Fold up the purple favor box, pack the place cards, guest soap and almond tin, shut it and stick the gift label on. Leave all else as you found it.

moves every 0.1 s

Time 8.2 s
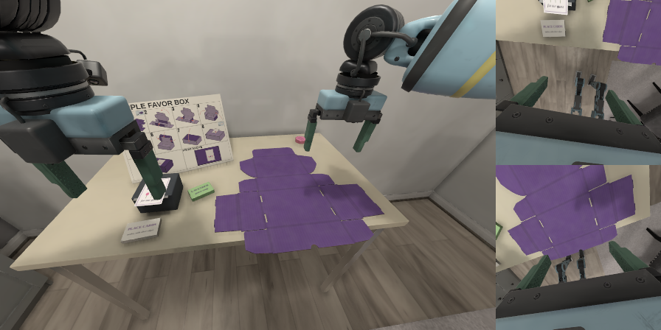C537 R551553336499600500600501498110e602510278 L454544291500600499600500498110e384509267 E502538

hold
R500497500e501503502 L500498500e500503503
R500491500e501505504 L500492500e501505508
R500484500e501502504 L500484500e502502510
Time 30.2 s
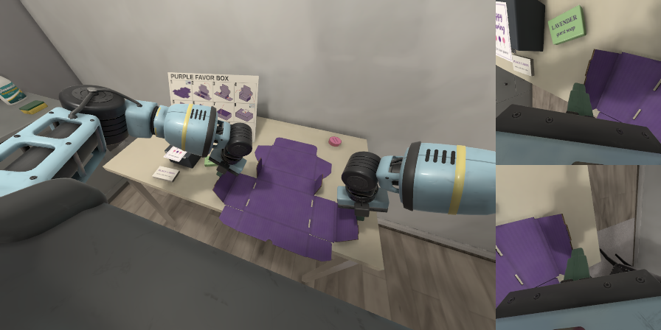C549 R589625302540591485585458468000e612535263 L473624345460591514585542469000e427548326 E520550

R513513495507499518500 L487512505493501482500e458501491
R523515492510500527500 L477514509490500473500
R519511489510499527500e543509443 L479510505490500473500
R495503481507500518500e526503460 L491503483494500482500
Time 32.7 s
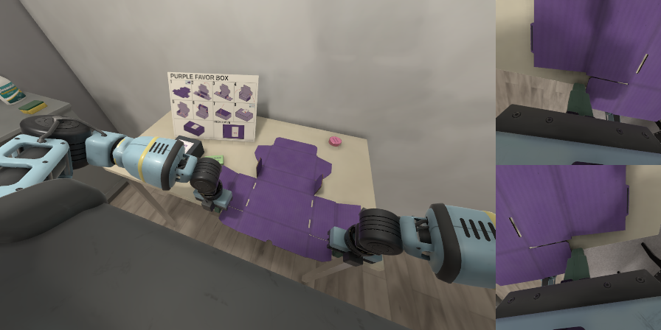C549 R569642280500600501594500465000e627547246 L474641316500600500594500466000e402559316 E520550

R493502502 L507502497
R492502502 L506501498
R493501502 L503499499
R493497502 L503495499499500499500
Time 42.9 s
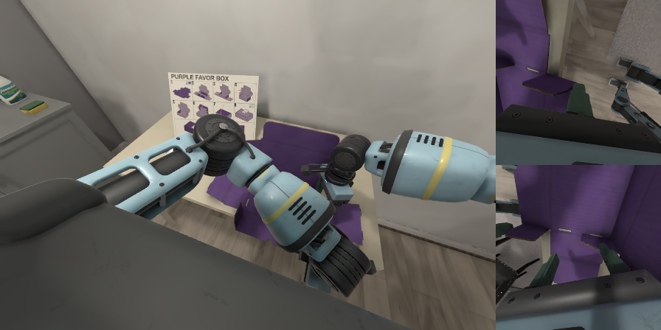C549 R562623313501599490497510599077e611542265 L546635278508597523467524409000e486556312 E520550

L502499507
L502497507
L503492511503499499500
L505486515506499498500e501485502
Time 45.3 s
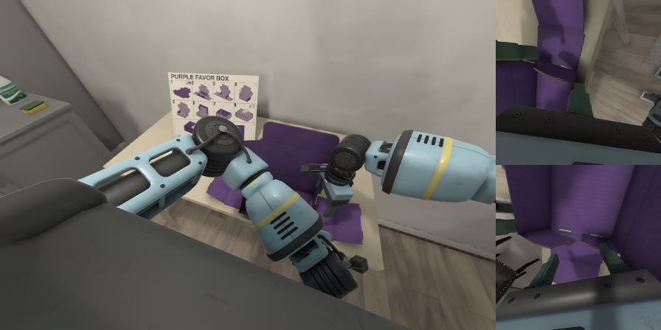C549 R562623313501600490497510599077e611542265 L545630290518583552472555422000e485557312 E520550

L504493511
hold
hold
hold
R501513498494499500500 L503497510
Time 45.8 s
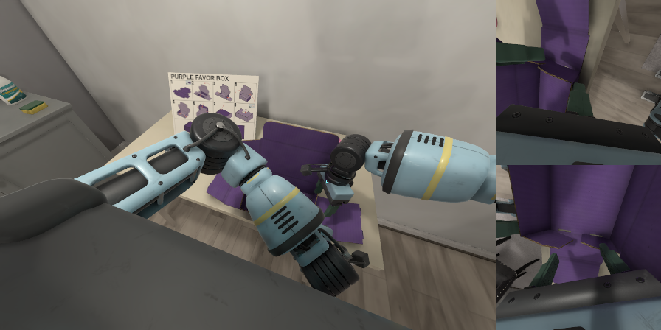C549 R562623313501600490497510599077e611542265 L546629292518583552472555421000e484556313 E520550

R502513499493500500500 L505496516
R499513499494510501500 L506497517
R495513499495521501500 L505499514
R495514499496525501500 L504499509
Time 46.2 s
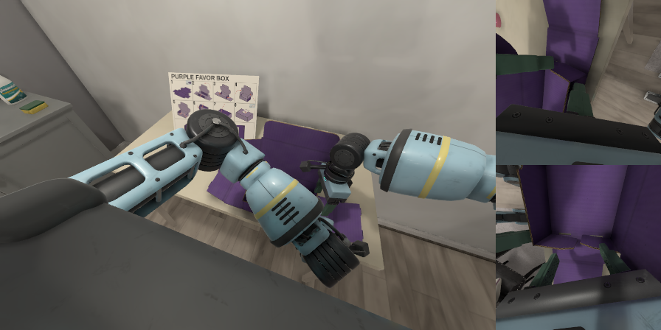C549 R560623314498599489512511599077e610543266 L548627297518583552472555421000e483555314 E520550

R496514499498523500500e497505502 L503500505
R499516498503515498500e500501500
R501517497506506497496 L499499501e500496501
R502515497503502498500 L482495496496500501500e489492508
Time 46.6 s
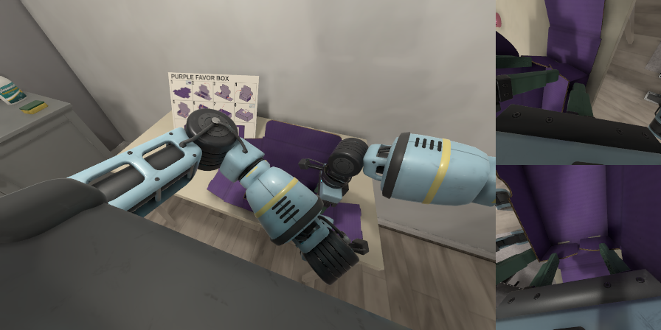C549 R558624314499600499533501595075e611541265 L548627297518583552472555422000e482554314 E520550

R501514497 L463491492491500503500
R500514498 L450493501489500504500
L444497513488498504500
L444500520487492502500e435494520
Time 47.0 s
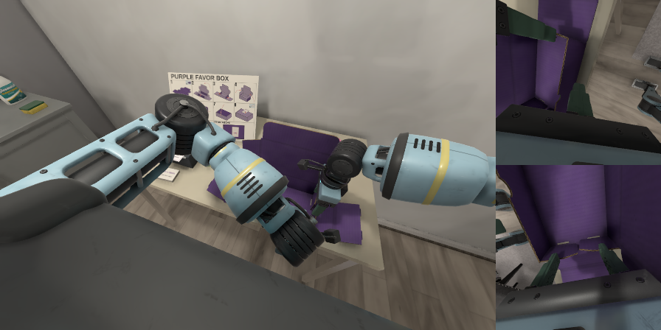C549 R558624314499600499533501594075e611541265 L527624298514591539471542414000e464551323 E520550

L445501521486485499500e432496514
L446501520485479498500e429499508
L448500519485476497500e428500500
L449500520486475496500e427499493
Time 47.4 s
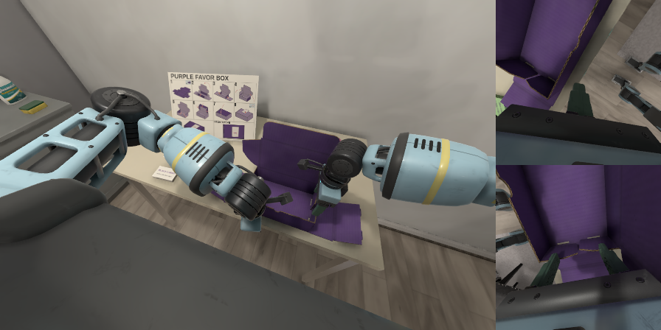C549 R558624314499600499533501594075e611541265 L503624306509597522499522402000e433550327 E520550

L448501521486475496500e427498486
L450501524487475496500
L454500529491475494500
L459500536498474492500
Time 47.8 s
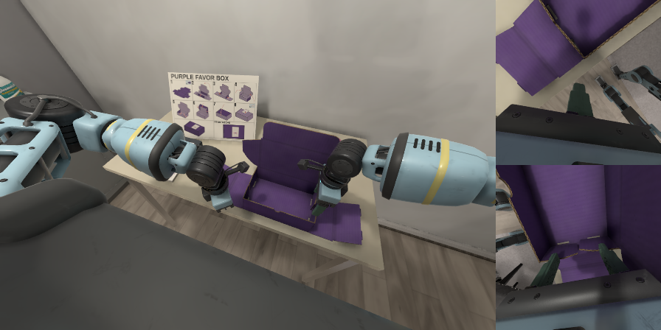C549 R558624314499600499533501594075e611541265 L482624316512599507537502407000e402549318 E520550

L462499542504474491500
L463499545506474491500e459496471
L466499547507473490500
L474502547507474490500
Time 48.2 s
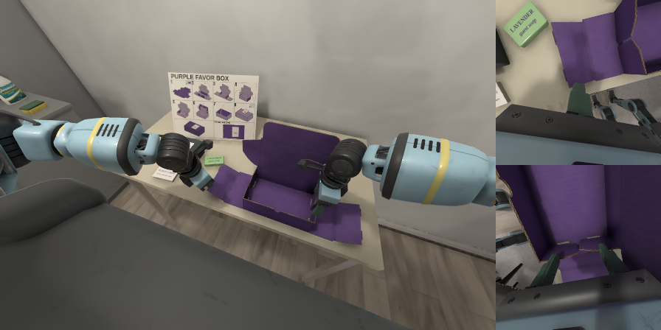C549 R558624314499600499533501594075e611541265 L467623332520596519568501426000e383548305 E520550

L483508547507474490500
L498516548507473490500
L509521545507475491500
L511514528504485495500
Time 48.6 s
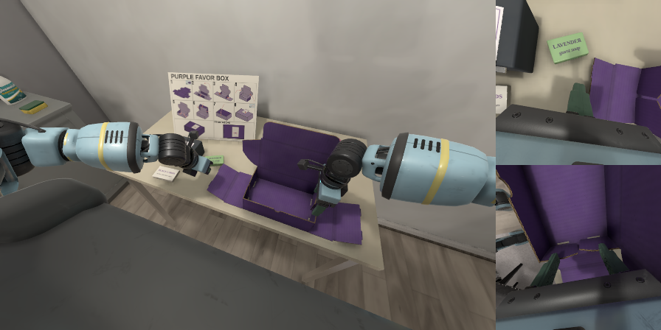C549 R558624314499600499533501594075e611541265 L462629355522589540593494463000e384553306 E520550

hold
hold
L501501500
hold
hold
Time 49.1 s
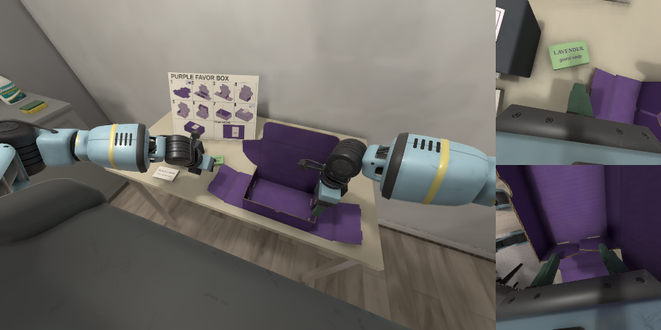C549 R558624314499600499533501594075e610541265 L463630357521588542594493467000e386554307 E520550

hold
L501501500
Le501497501
hold
hold
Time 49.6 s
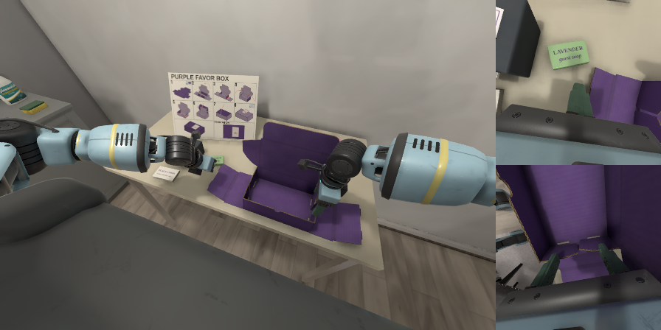C549 R558625315499600499533501594075e610541265 L463630357521588542594493467000e386554307 E520550

L501502501500500500500
R501513497499500500510 L502509503500501498500
R501513496 L504523507498502494500
R501514496 L509527505497502492500
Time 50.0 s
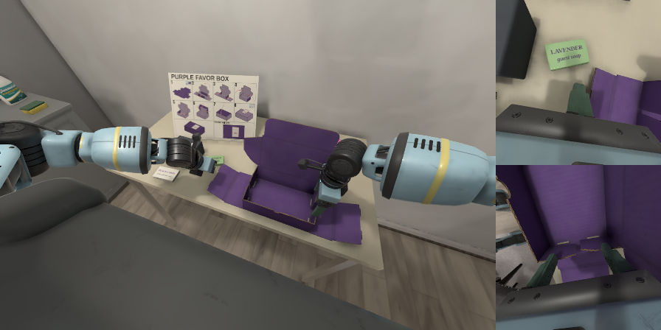C549 R558624315499600499533501594083e611541265 L464635358525588541593489466000e387556307 E520550

L519517498497501492500
L520504495496500490500
L511494496495500487500
L505484499495500486520
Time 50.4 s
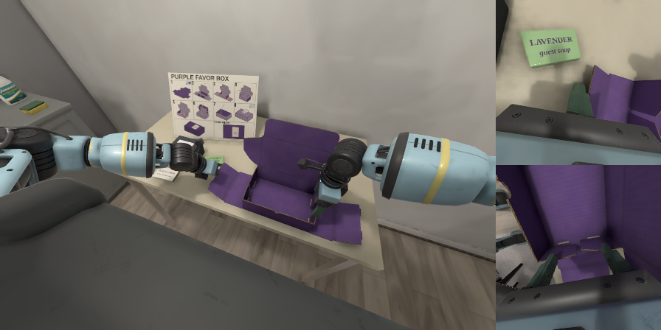C549 R558624314499600499533501594084e610541265 L470639357537586536591475466000e387558307 E520550

L504474500495500487500
L507468499496500490539e490485495
L510469497e495486499
L514473496499500498532
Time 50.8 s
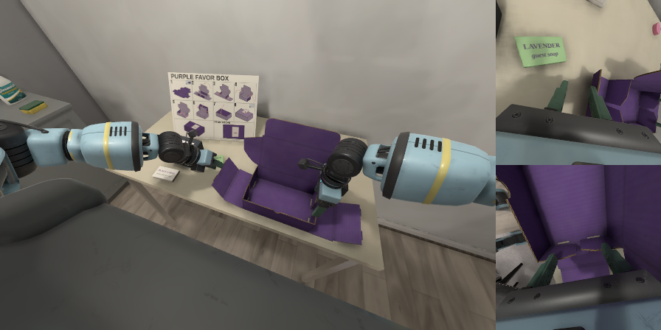C549 R558624314500600499533501594084e611541265 L473625356551580531585458468042e383552305 E520550

L518476494499501497500
L522480493497501494526
L526487491496500490500
L531493489495500487500
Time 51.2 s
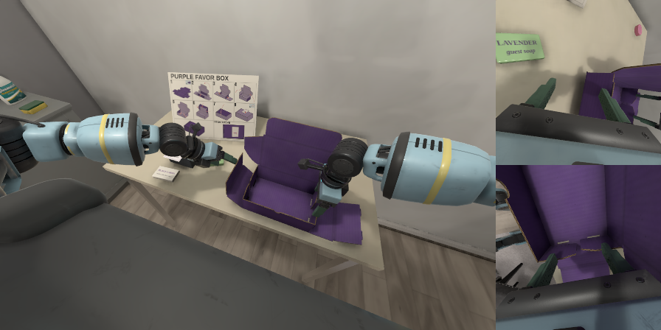C549 R558624314500600499533501594084e611541265 L482616352559576528581449469081e384551306 E520550

L537498487494500486500
L539502486494500487500e515512510
L539507486495500488500e517515510
L535512487497500492500e519519509
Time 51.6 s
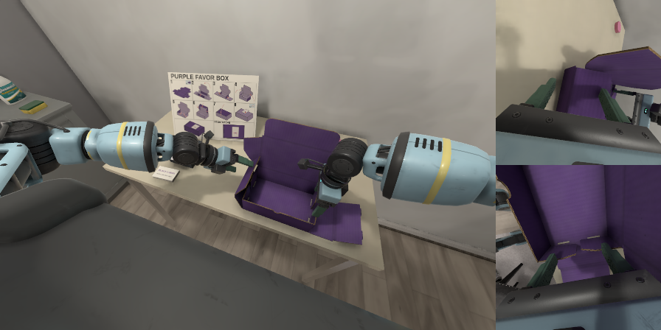C549 R558624314499600499533501594084e611541265 L499617346573565523569432475082e391557310 E520550

L530515489500500500500e521520509
L524517491503500509497e524515511
L517517494506500516500e528510513
L511517497508500520497
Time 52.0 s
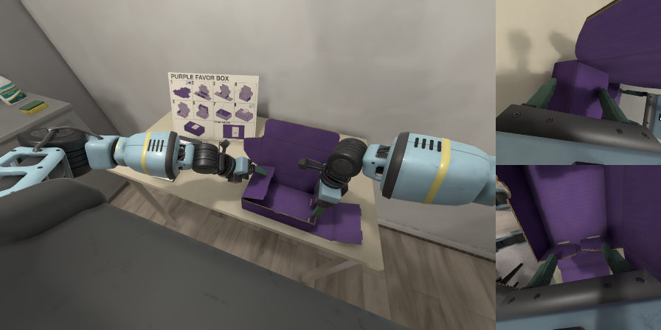C549 R558624314499600499533501594084e611541265 L510623342566571526575440472079e401564315 E520550

L505519499508500522500
L501520500509500523497
L498518502509500525500
L496516503510500525497e537497512
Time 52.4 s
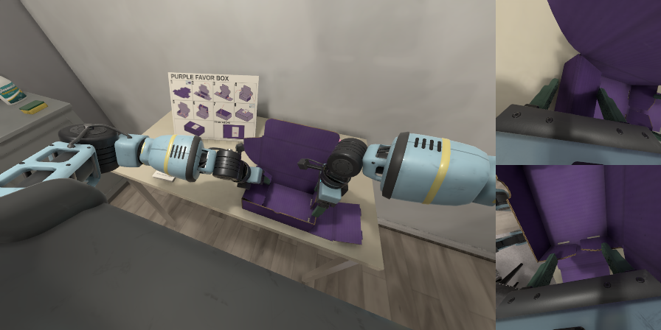C549 R558624314499600499533501594084e611541265 L510631342538585536590474466073e415565320 E520550

L496514503511500522500e536498510
L496511503511499516497
L496505502509499506500
L495500503507500500497
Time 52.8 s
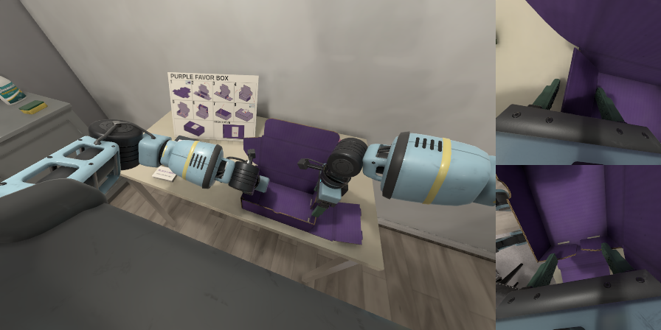C549 R558623314499600499533501594083e610541265 L509635342519585549594500465068e425566323 E520550

L494499503506500498500
L493498504505499498497
L493498505504499498500
L495500503502500499497
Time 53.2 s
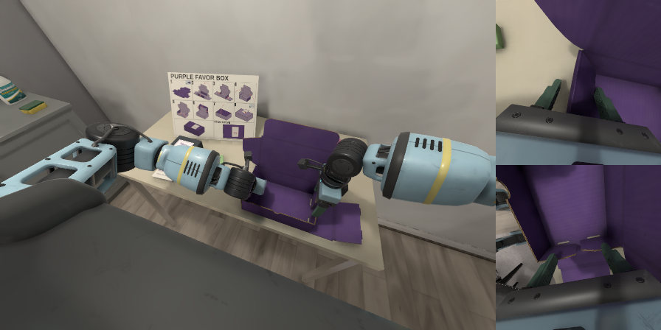C549 R558624314499600499532501595084e611541265 L507634343521580556593500464063e423567322 E520550

L495502503
L497504502500500500497
L499504502
L499506502500500500497
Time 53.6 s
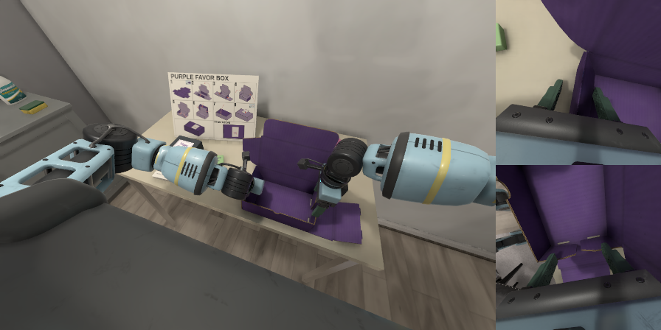C549 R558624314499600499532501595084e611541265 L506634343521580556594500465058e422567322 E520550

L499507502
L499508502500500500497
L498509502
L498510502500500500497
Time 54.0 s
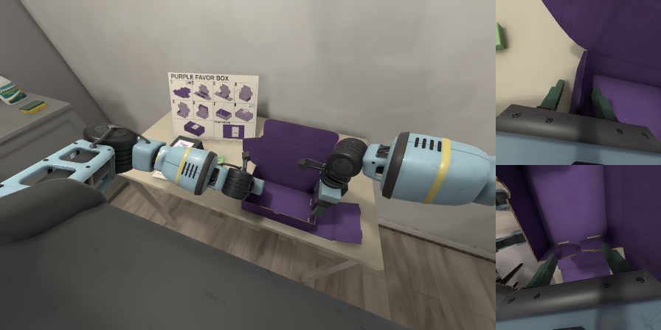C549 R558624315499600499532501595084e611541265 L506635343521580556594500465053e422567322 E520550

L497512503
L497514503501500500497
L495517504
L494520504501500500497e499506497
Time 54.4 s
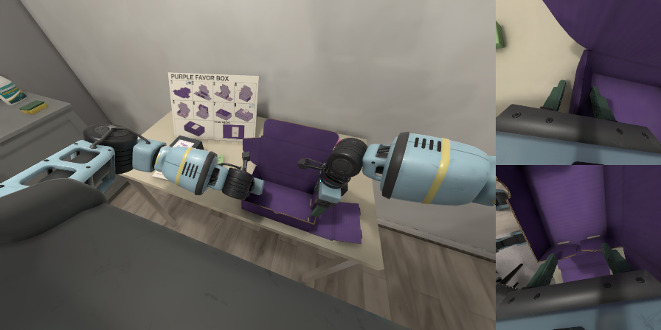C549 R558624315499600499533501595084e610541266 L506635344522580555594499465047e422568322 E520550

L493523505
L493524505502500501497
hold
L493522506503500499497
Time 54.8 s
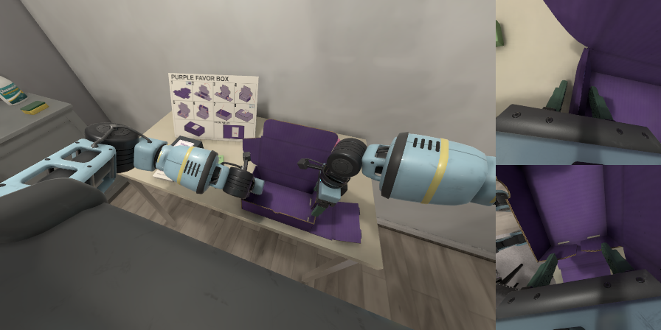C549 R558624315499600499533501594084e610542266 L506636344520582553594500465042e423567322 E520550

hold
L493521507505500499497
hold
L493518507505500498497
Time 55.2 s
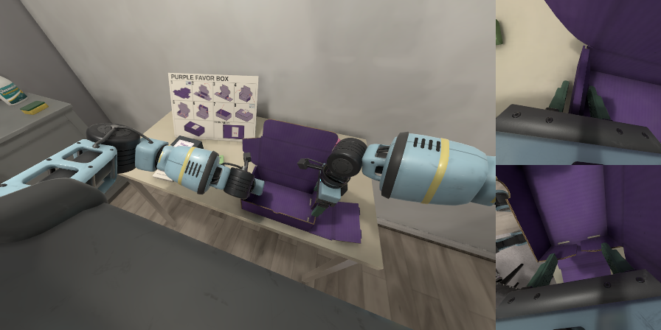C549 R557624315499600499533502594084e610541266 L506637343519582553594501465036e423567322 E520550

hold
L493518506504501498497
L495515506
L498508504504501498497
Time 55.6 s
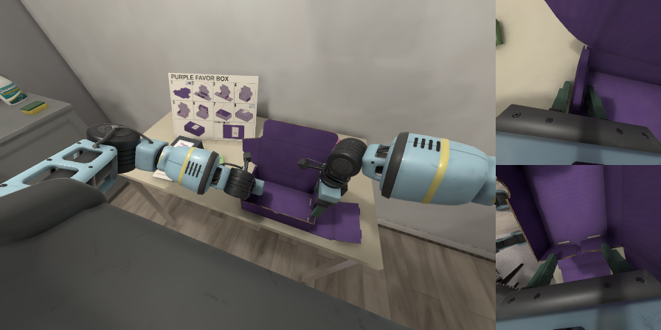C549 R558624315499600499533502594084e610541266 L506637343519582554594501465030e423567322 E520550

L501501503
L501495503
L501493503504500498497
L500496503
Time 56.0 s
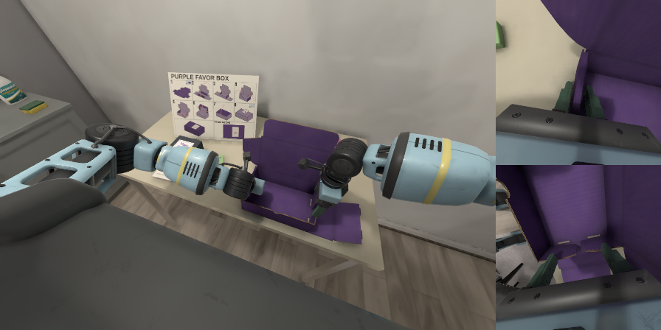C549 R558624314499600499533501594084e611541265 L506635343521580556594500465025e422567321 E520550

L499501502501500500497
L499504501
L500505501500500500497
L500506501
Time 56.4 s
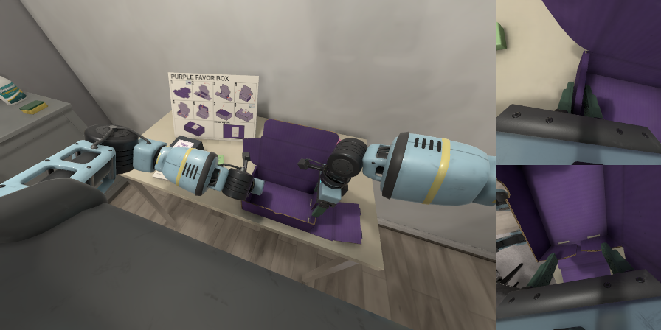C549 R558624314499600499533501594084e611541265 L506635343521580556594500465019e422568321 E520550

L500506501500500500497
L499507501
L499507501500500500497
L499508501
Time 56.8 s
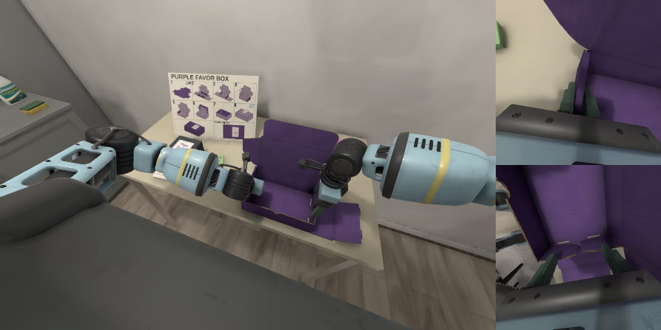C549 R558624314499600499533501594084e611541265 L506636344521580557594500465015e422568321 E520550

L498511502500501500497e500501500
L497514502
L496518502
L495521503
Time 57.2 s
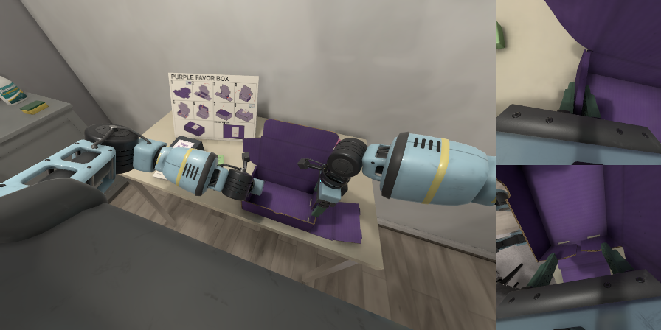C549 R558624315499600499533501594084e610541266 L506636344521580557594500465014e422568322 E520550

L495522503
L495522503
hold
hold
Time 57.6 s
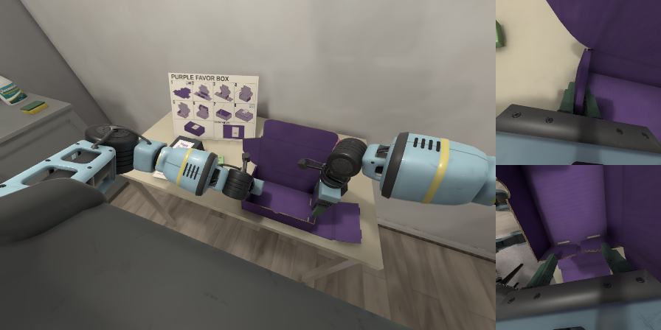C549 R558624315499600499533501594084e610541266 L506636344521580556594499465014e422568322 E520550

L497513502501500500496
L500505502501500500510
L501499501501501500503
L501495501502501500500
